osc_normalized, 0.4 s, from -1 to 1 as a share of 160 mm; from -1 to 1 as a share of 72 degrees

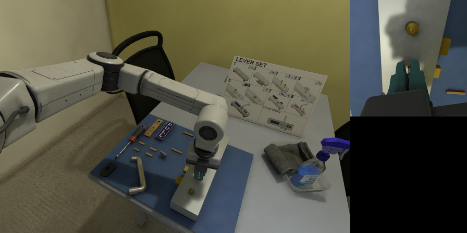R 519 -397 862, 0 -1 -100, 27 96 -1, 8. Base. Camera 165 -265 1415, 76 -8 -65, -5 -100 6

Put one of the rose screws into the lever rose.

[-0.002, 0.001, -0.028, 0.000, 0.000, 0.000, 1.00, 0.000, 0.000, 0.000]
